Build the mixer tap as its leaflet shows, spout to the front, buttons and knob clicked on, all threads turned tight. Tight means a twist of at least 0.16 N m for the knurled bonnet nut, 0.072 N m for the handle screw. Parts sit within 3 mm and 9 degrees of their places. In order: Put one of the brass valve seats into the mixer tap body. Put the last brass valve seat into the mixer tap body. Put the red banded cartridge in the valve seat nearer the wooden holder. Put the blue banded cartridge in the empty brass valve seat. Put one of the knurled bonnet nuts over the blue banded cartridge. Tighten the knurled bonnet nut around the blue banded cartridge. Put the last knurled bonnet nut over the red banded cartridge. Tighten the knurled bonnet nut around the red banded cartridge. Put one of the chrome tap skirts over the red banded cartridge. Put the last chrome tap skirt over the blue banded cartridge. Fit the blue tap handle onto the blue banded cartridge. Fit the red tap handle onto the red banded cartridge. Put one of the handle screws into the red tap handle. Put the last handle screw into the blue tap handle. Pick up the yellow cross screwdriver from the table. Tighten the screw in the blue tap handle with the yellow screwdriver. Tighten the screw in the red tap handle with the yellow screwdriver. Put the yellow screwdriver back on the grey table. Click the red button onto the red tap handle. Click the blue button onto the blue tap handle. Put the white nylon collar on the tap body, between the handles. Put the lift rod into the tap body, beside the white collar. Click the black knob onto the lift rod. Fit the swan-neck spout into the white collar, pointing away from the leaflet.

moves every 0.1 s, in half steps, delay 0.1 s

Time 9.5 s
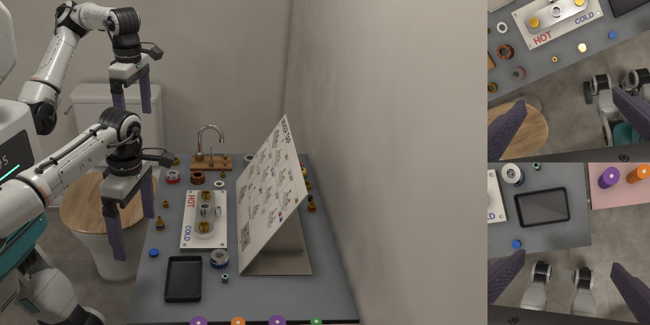C533 R442661420500600500476500403128e401605358 L427635504500600500477500403128e377581558

hold
R500494500 L500494500
R500482500e500482500 L500482500e500482500
R500466500e500464500 L500466500e500464500
R500454500e500456500 L500454500e500456500
R500450500e500456502 L500450500e500456498
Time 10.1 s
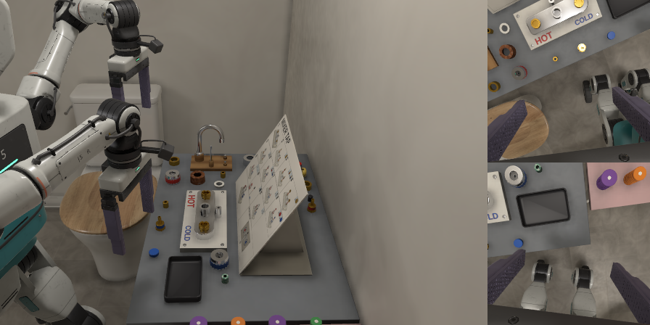C533 R442655420500600500476500403128e401601358 L427629504500600500477500403128e377577558

R500452500e500456502 L500454500e500456498
R500456500e500456500 L500456500e500456500
R500458500e500456500 L500458500e500456500
R500462500e500458500 L500462500e500458500
R500472500e502464498 L500472500e502464504
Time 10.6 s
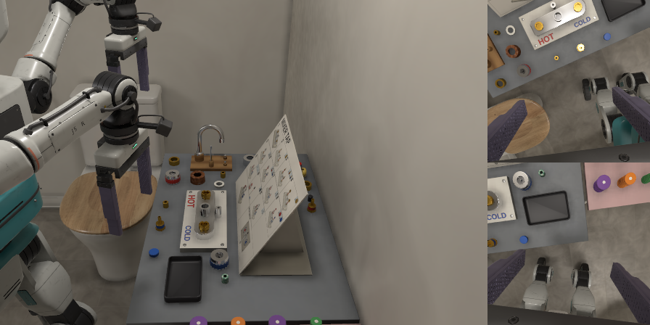C533 R442643420500600500476500403128e401589358 L427617504500600500477500403128e377565558

hold
L500498500
hold
hold
hold
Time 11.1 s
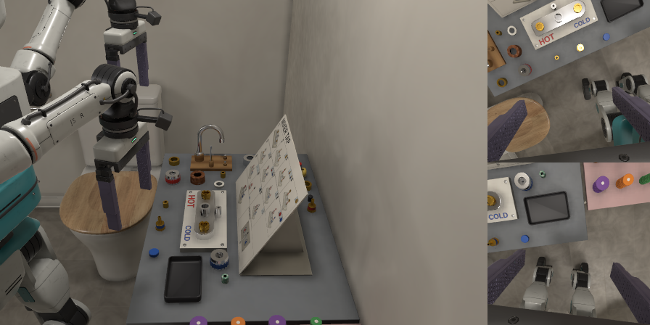C533 R442640420500600500476500403128e401584358 L427614504500600500477500403128e377561559

hold
B500500504
B500500511
B500500520
B500500528
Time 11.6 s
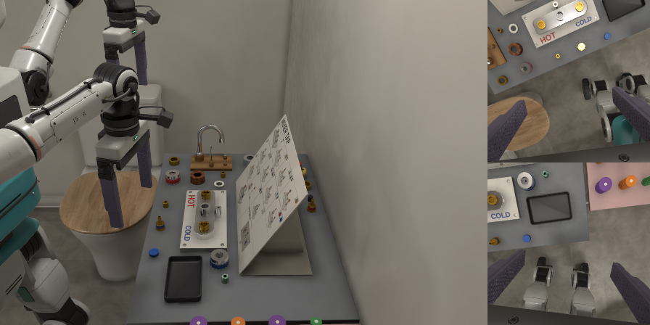C533 R442640423500600500478500402128e402584359 L426614506500600500479500402128e375560559

R500500502 B500500536
B500500543
L498500502 B500500549
B500500556
B500500562
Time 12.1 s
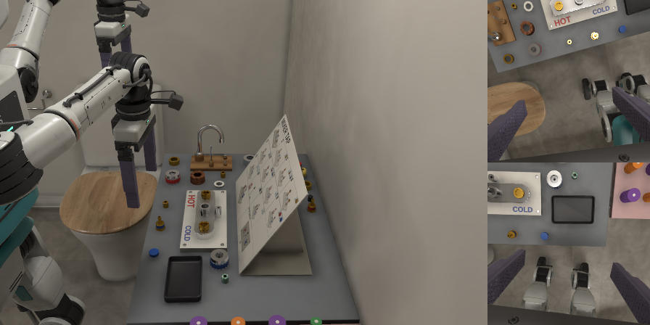C533 R444640440500600500494500400128e414584370 L415614520501600500494500400128e358561564

R498498502 B500500567
B500500571
R500500502 B500500575
B500500578
B500500580
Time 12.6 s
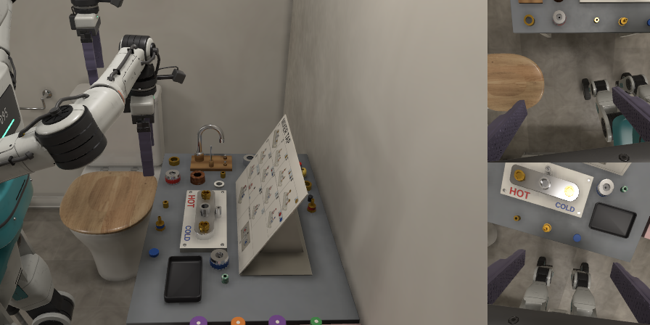C533 R441640470500600500520500402128e431584393 L392614539501600500521500402128e326561566

B500500582
L498500500 B500500583
B500500582
B500500581
B500500579
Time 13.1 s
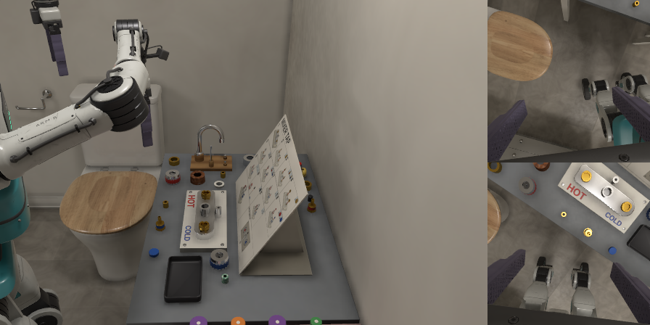C533 R428640502500600500550500413128e442584426 L360614552501600500550499414128e289561558

B500500576
B500500573
B500500569
B500500564
B500500558
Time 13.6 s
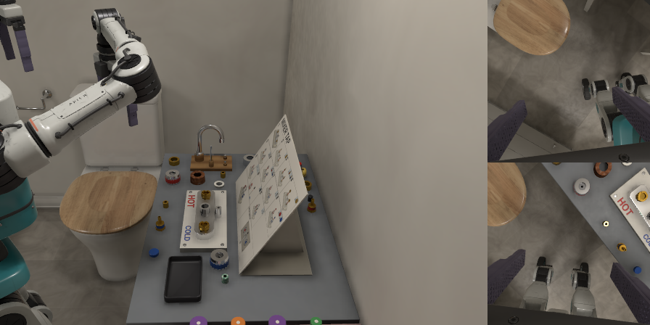C533 R409640526500600500572500430128e443584457 L329614555501600500572499431128e259561541

L502500500 B500500552
B500500545
R502500498 B500500538
B500500531
B500500523
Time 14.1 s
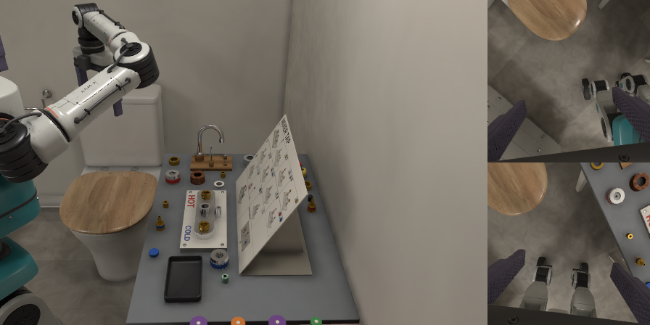C533 R394640537500600500583500444128e438584477 L310614552501600500583499445128e242561525

L502500500 B500500515
R502500500
B505500501
B515500500
L502500504 B527500500
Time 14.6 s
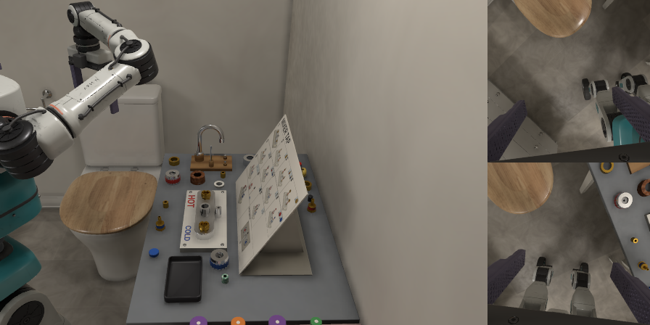C533 R391640540500600500585500447128e437584482 L307614552501600501585500448128e239561521

B538500500
B548500500
B556500500
B561500500
B564500500
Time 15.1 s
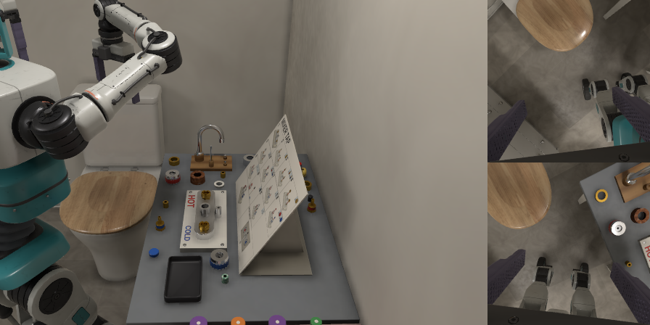C533 R404640561500600500585500447128e449584501 L320614573501600500585500448128e251560539

B565500500
B562500500
B558500500
B551500500
B542500500
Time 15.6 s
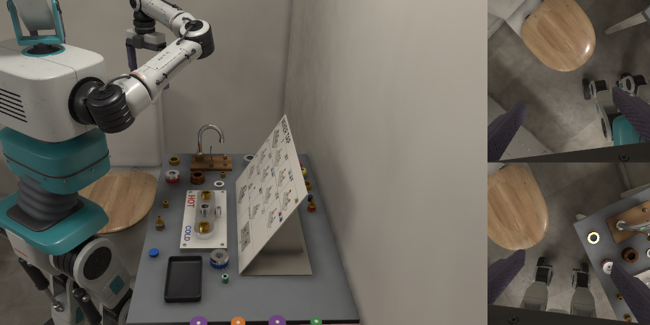C533 R422640590500600500585500447128e467584530 L338614602500600500585500448128e269560569

B532500500
B521500500
B509500500
B501500496
B499500488
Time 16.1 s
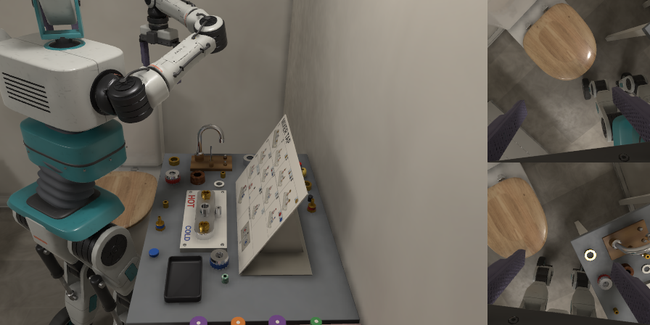C533 R429640601500600500585500447128e475584543 L345614613500600500585500448128e277560582

B500500477
B500500467
R504500500 L504500502 B500500458
B501500450
B501500442
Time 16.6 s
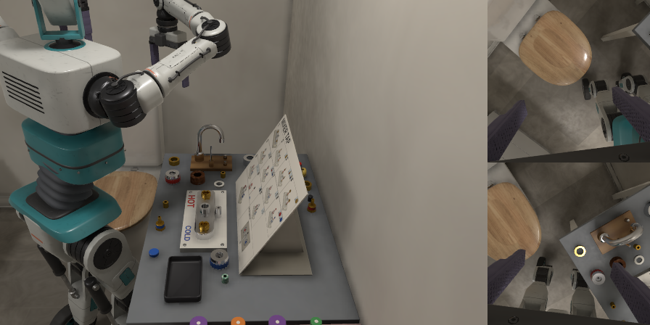C533 R439640593500600500578500438128e478584533 L357614615501600500579500438128e285560590

B500500436
B500500430
R500500498 L500500498 B500500426
B500500423
B500500421
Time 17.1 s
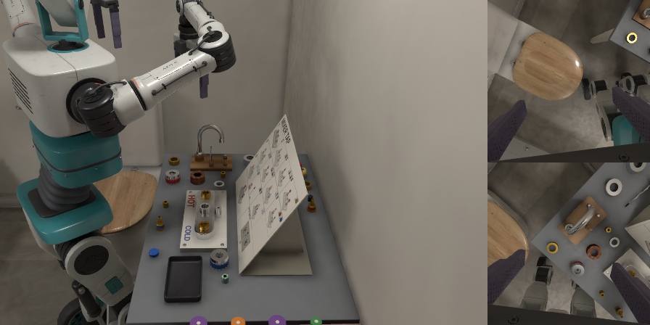C533 R460640573500600500559500420128e482584505 L386614616500600500560500420128e309560609

B500500419
B500500420
B500500422
B500500426
B500500430
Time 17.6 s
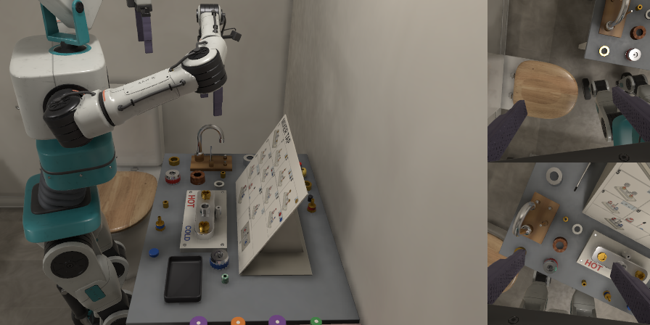C533 R476640544500600500533500405128e477584472 L418614606500600500533500406128e343560624

B500500435
B500500442
B500500450
B500500458
B500500466
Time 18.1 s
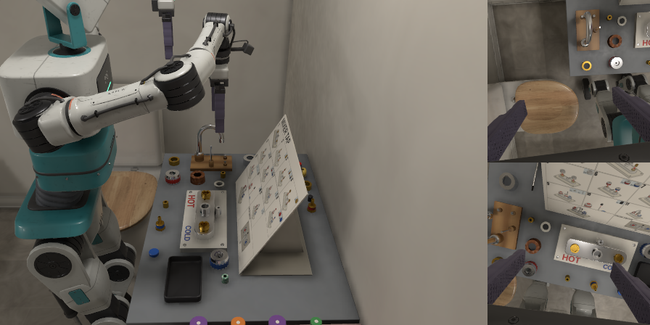C533 R482640520500600500511500401128e466585449 L439614594500600500512500401128e371560627

R500500502 L498500500 B500500476
B500500486
L498500502
R498500502
hold
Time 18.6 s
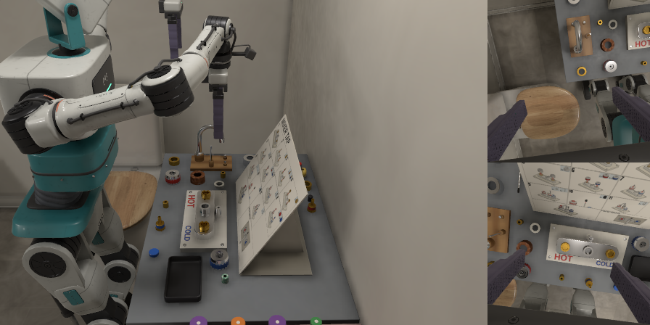C533 R482640513500600500505500400128e461585442 L444614589500600500505500400128e381560627

hold
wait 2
L500500502
L500500506498496498500
L500502512496494498500
L498504516494492498500e484516512
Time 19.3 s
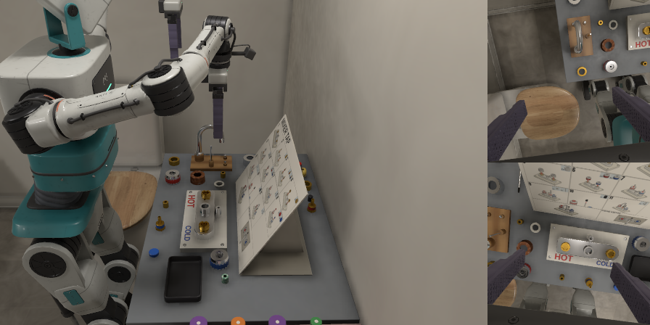C533 R482640513500600500505500400128e461584442 L444614590501600499507499400128e380561628

L500504520492488496500e478520514
L500506524490486496500e476528518
L500510526488484496500e476534520
L500514526486484496500e476540522
L500518526484484496500e478548526
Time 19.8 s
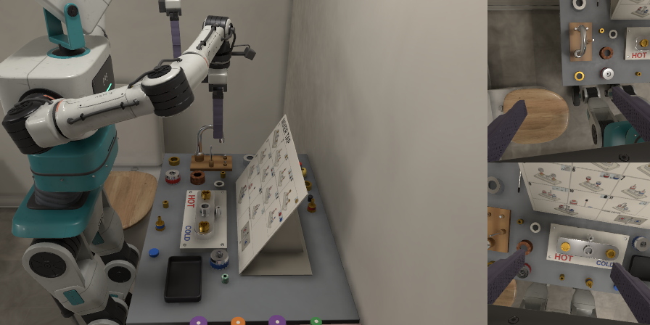C533 R482640513500600500505500400128e461585442 L444616596505599490518490402128e375568632

L502522524482484496500e482554526
L504526518480486498500e486560526
L508532512480486498500e494564524
L512534504478488498500e500566522
L516536494478492500500e512568520
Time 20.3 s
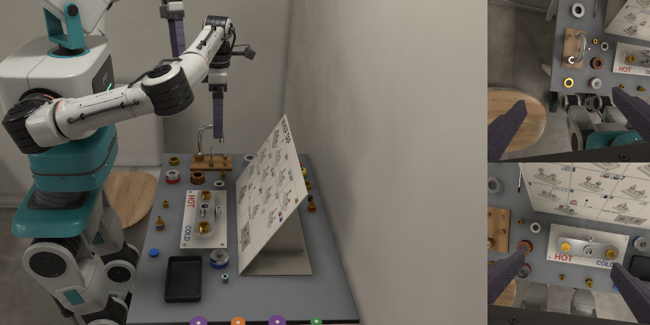C533 R482640513500600500505500400128e461584442 L445622601511596473531471409128e371584639

L520540486480496502500e524568518
L526540474480500502500e534568516
L530538464482502504500e546564512
L532534454486506504500
Re498500500 L532532446490510504500e564550502
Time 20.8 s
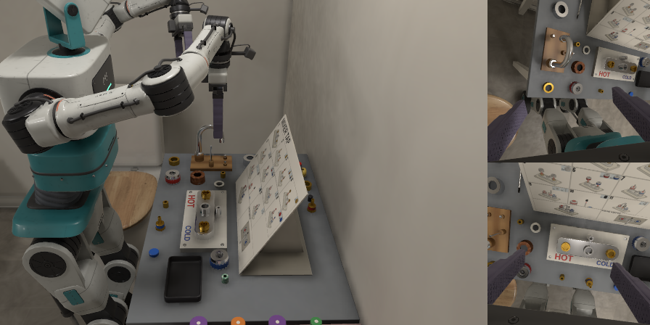C533 R482640513500600500505500400128e461584442 L452633596511589455534454418128e378602644

L532528440492512504500e570536500
L534524432496514504500e580524494
L532522430502516504500e578514490
L528514434506516502500e578500484
L524512438510516502500e578488480
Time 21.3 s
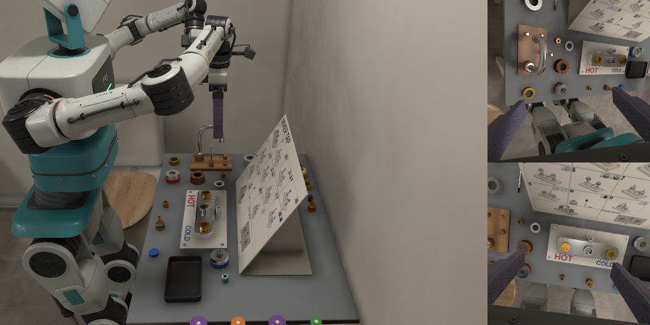C533 R482640513500600500505500400128e461584442 L460640579501587450526452416128e398612643

L522512444514516500500e574480478
Re500500502 L520510450518514498500e566470474
L516508458520512498500e558462472
L514504466522510498500e554460470
L514504474522510496500e544452470
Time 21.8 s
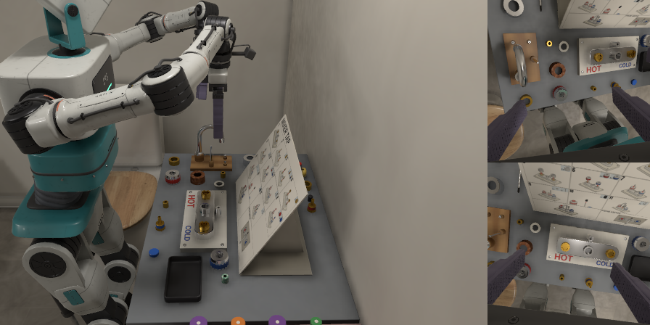C533 R482640513500600500505500400128e461584442 L466643564494593464514465407128e417605636

L514504482522508496500e538454470
L514502490522506494500e528452472
L514500494522504494500e524452472
L512498498520502494500e520460474
L510498502518502494500e514466478
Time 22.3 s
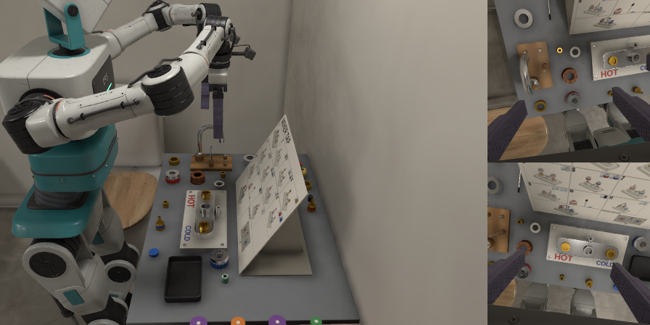C533 R482640513500600500505500400128e461584442 L470644560496599486506486401128e427593627

L508498504516502496500e510470482
L506498504512500496500e506476486
L506498504508500496500
hold
L502500500502500500500
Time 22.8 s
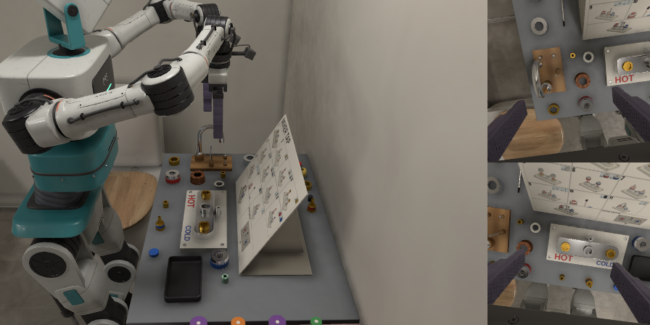C533 R482640513500600500505500400128e461584442 L472643561500600499505499400128e430585623

hold
L500500500
hold
R500500498 L500500500
R508510482 L512508504498484506500
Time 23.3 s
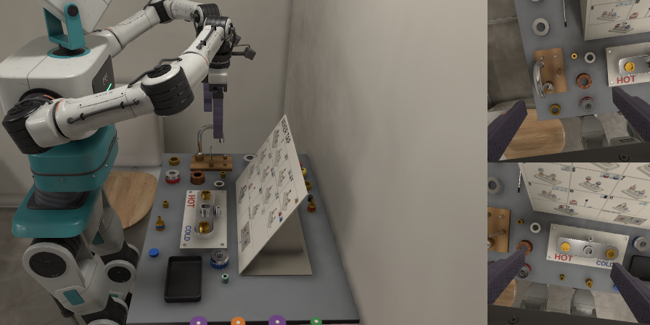C533 R482640513500600500505500400128e461584442 L472643561500600500505500400128e430585623

R516522460500500500460 L528520510498466514460
R526536436500500500460 L542534512494446522460e524510482
R532542418500500500460 L554544512490430526460
R534546410 L560550510486424528500
R536548410500500500460 L564554508484424526500
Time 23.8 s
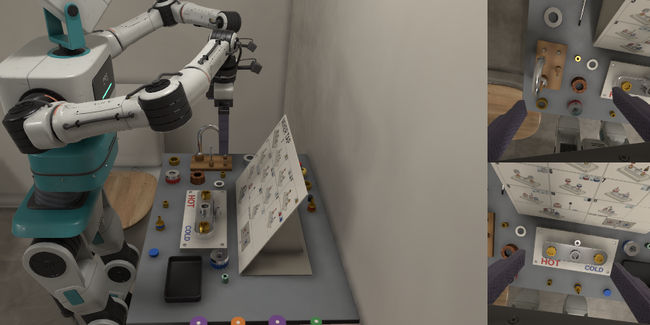C533 R487647500500600500505500400120e461589430 L481649563486599492542499409128e435588619

R536548410500496498460 L568560502480424522460
R536546410498492496460e480520438 L568566494476422516460
R536546410498486494460 L568572488476426512460
R536544412500480492460 L566576484476432508460
R536548412502474490500 L560580472476440504460e500550506
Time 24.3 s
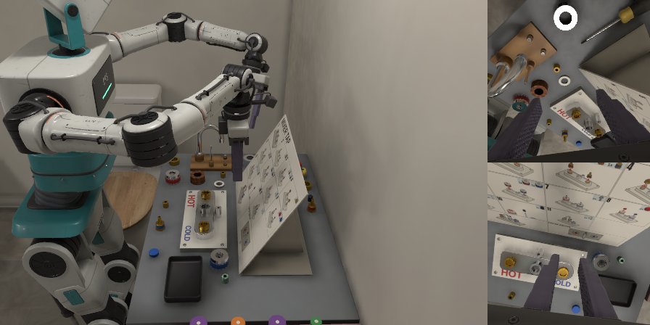C533 R497660476503600500511500401019e456597411 L499667563482590460592501460071e441602617

R538546412502470488500 L552582466480450502460
R538546412504466486500 L540578462486462500460
R540546412506460484500 L528574458490474498460
R540546414508452482500e446524440 L516558462494486496473
R538546418510446480500 L506538472
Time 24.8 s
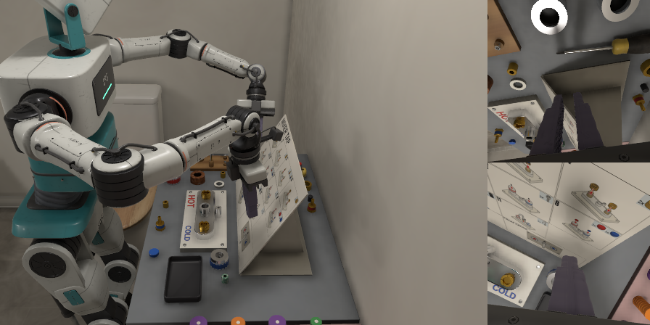C533 R507673452513599507540501409000e445606394 L511688554500582442600501501007e442615616

R534542428514440480500 L502520484
R528536440518436480500
R522530454520432480500
R516526470524430484500
R510524486526428486500
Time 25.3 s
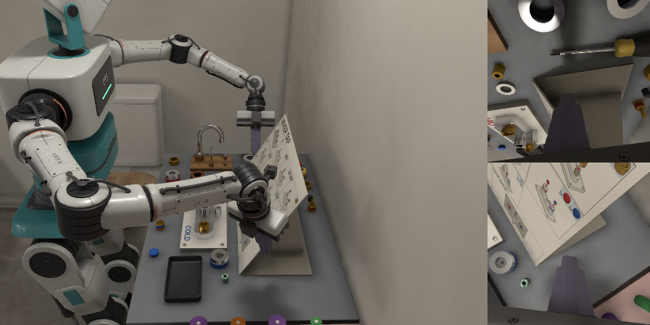C533 R515684434520593532584501445000e433614384 L512694550502581442600500503000e443618614

R502528506526428490500
R494532520524434492500
R494534526516458496500
R496530522508480498500
R498518514
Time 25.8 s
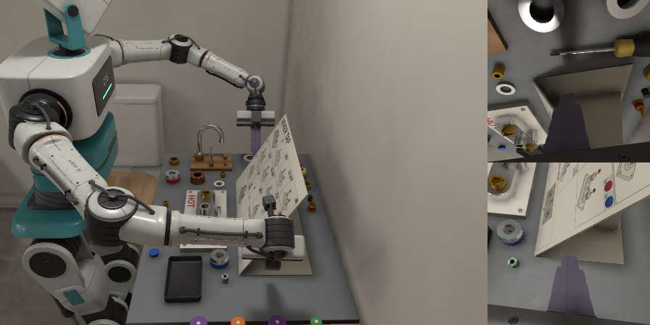C533 R516692435500581558600500500000e442624393 L512694550502581442600499503000e443618614

hold
hold
hold
R500516512 L500518486
R500534524 L500536474500498502500
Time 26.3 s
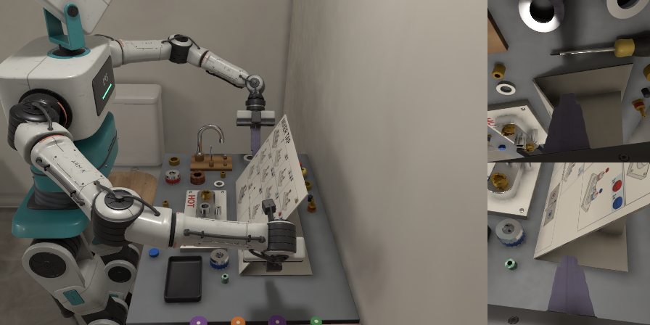C533 R516694437498581559600500503000e443625394 L512694550502581442600499503000e443618614

R498546534 L500546468
R500546534 L500546470
R498540532 L498540472
R498532522 L498532478
R492518512 L492518486
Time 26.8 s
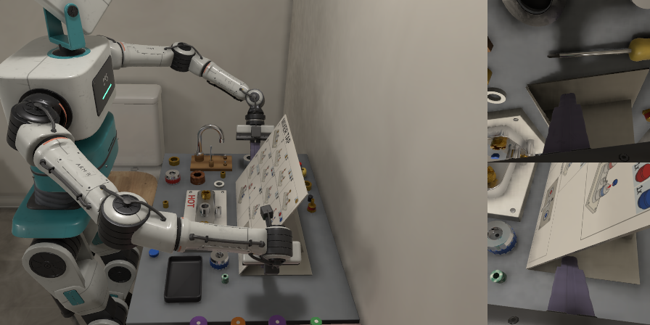C533 R515705445498581559600500503000e444631398 L512705542502581441600501504000e445624609

R484506504 L482506496
R478500500 L478498500
R478498500 L478498500
R480498498 L480500498
R480500498 L480500500e494490512
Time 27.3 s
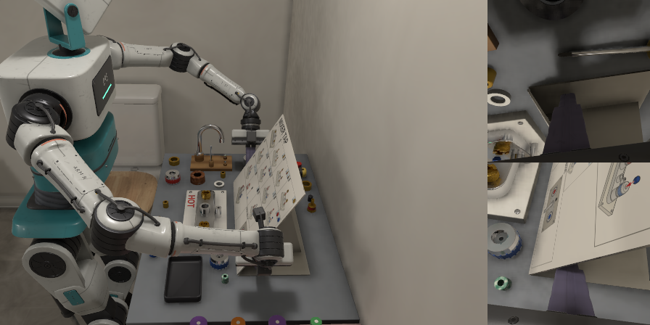C533 R511707447498581559600500503000e441632395 L508707541502581442600500504000e444624611

R478500500 L480498500
R480500500 L480498500
R488500500
L496500498
hold
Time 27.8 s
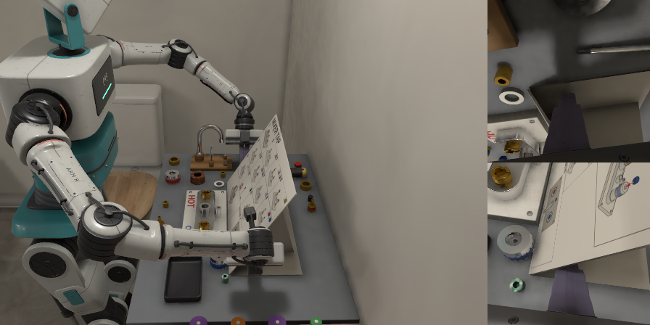C533 R506707446498581559600500503000e437631391 L503707541502581442600500504000e442622615

hold
R504482486500498500500 L502484512
R508464474 L506466526
R510454468 L508454534
R508456466 L506454534
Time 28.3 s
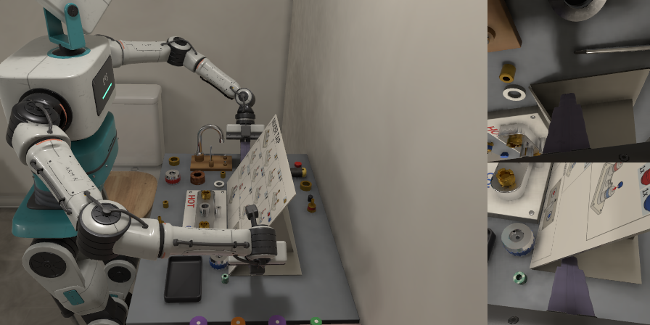C533 R507702443498581559600500504000e437629390 L504702544502581441600500504000e441620616

R506460464 L504456536
R500468466498500500500 L502458536506504500536
R488472460490500500500e488474482 L492472536520510500500
R476472454482500500530e476464472 L482488536534514500500
R468466464470500500500 L474504530542516500500
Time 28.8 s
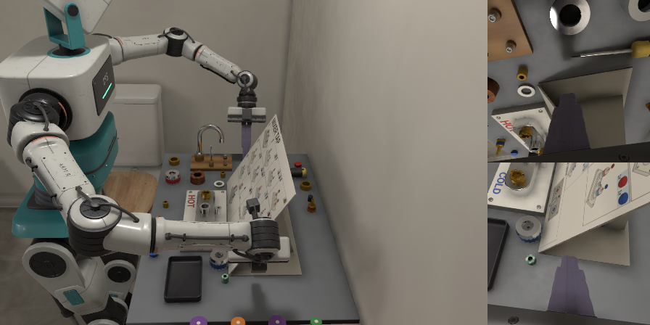C533 R507692432498584555600500504000e435624387 L503692554500586450600500499000e438613620

R464462478460500500500 L472514524544518498500
R464462494456500500500 L466522516546520496500e520454472
R466464504456500500500 L458528508544518494500
R470466510458500498500 L450528496538516494500
R474470512462500498500 L444528486530512496500
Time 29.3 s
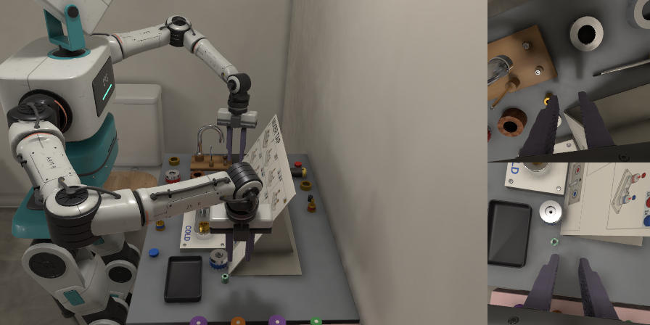C533 R497682429500598520600500503030e430615382 L494697558499599488598499483036e443602614

R482478512470500500500 L452522482518508498500
R488486510480498502500 L466514484
R494494506490498502500 L482508490
R498498502 L494502496500500500500
L498500498
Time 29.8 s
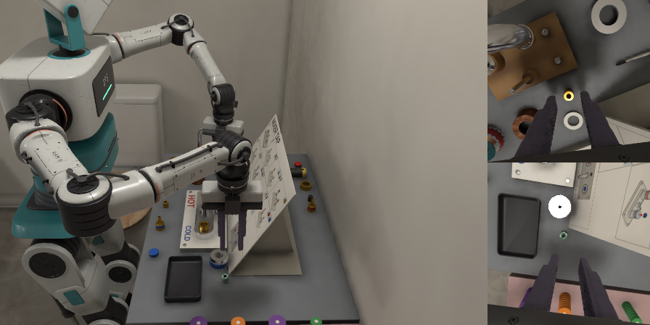C533 R494678431500600499600500504030e435611385 L484702555500600500597500478036e446600610

hold
L500504500
L502518500
L502534500
L500538502
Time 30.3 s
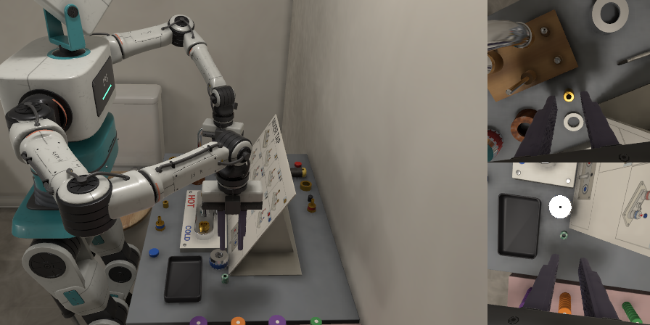C533 R493678431500600500600500504030e435611385 L484704555500600500597500478036e446601609

L500530502
L500516500
hold
hold
L500498500500500500477
hold
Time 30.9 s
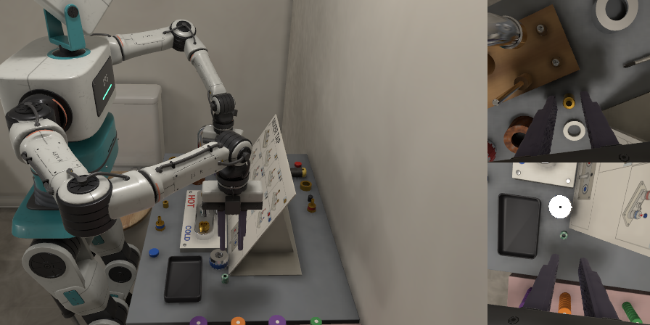C533 R494678431500600500600500504030e435611385 L484710555500600500597500477036e447604608

hold
hold
hold
hold
L498486496500504500495
L496468486500512500500
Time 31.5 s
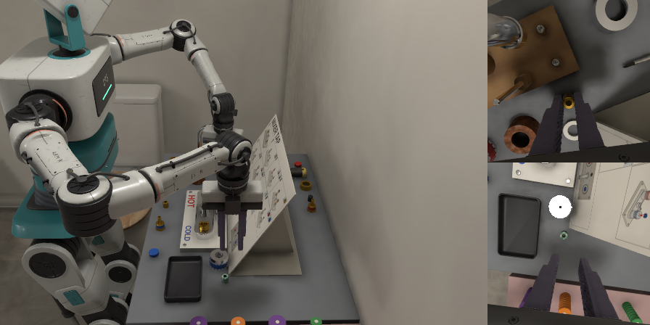C533 R494678431500600500600500504030e435611385 L484709555500600500597500478017e447604609

L490456460500534500500
L482450436500558500500e516472468
L476450418500574500500e522474456
L474452410500582500500e524478448
L472460406500586502500e526486440
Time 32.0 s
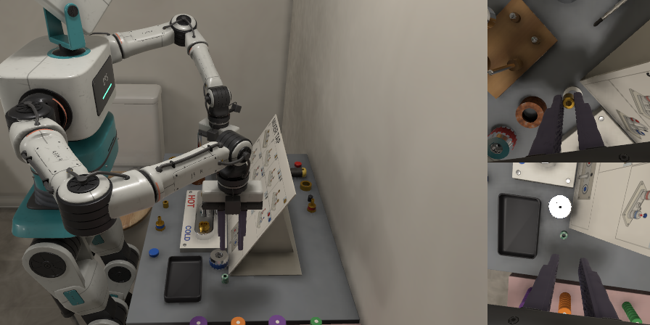C533 R494678431500600500600500504030e435611385 L481698542501600500581499441017e450598603

L472466406500586502500e524486436
L474478410498582500500
L478492420498572500500
L484508446498550500500
L490520470500528500500
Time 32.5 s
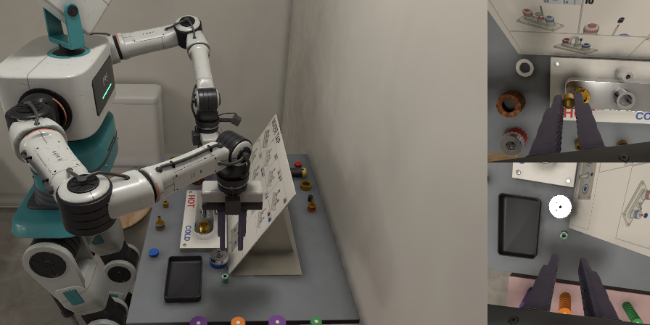C533 R493678431500600500600500504030e435611385 L473691518500600500517500401017e456596586

L496516488500512500500
hold
L500500500498500500500
hold
L500502502
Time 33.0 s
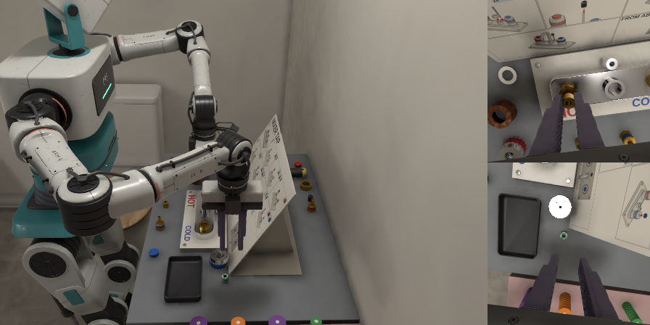C533 R494678431500600500600500504030e435611385 L472693514500600500504500400017e457598582

L502512502
L502522500
L500524500
L500520500
L500512500
